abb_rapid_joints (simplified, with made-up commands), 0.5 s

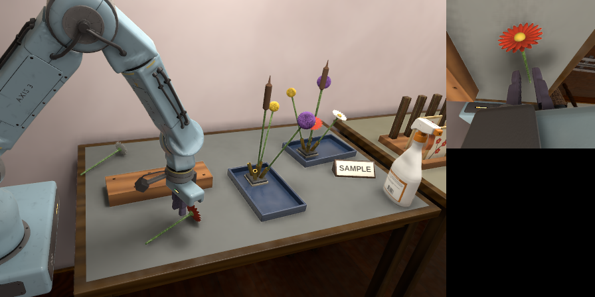R joints 16 35 20 121 -33 35 -8, 479 -7 70, -5 -1 -100, 36 -93 -1, 18. Torso joints 511. Base. Camera 330 -659 628, 32 80 -50, 94 -33 7
MoveAbsJ [16.2,35.3,20.0,121.2,-32.9,35.3,-8.4], v10, fine, tool0;
g_MoveTo 18.0;
Set_torso [511.4];
Set_base [0.0,0.0,0.0];

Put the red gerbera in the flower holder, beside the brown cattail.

MoveAbsJ [14.9,37.7,18.0,121.5,-33.7,31.9,-6.1], v20, fine, tool0;
Set_base [0.0,-0.3,0.0];
